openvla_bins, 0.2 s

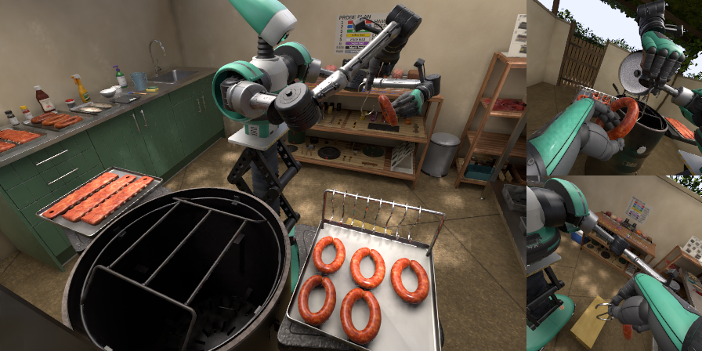R 339 -291 848, -12 78 62, 32 -56 76, 0, tips 13 44 125, 16 52 126, 6 45 63, -10 43 56, -22 42 51. L 437 -229 925, -88 40 27, 11 -37 92, 19, tips 15 -29 125, 23 -64 125, 6 -63 125, -10 -42 56, -22 -42 51. Base. Camera 1566, -6 -83 -56

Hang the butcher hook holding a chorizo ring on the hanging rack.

128 128 128 128 128 128 0 128 128 128 128 128 128 128 128 128 128 128 128 128 128 128 113 129 127 131 128 129 11 128 128 128 128 128 128 128 128 128 128 128 128 128 128 128 128 128 128
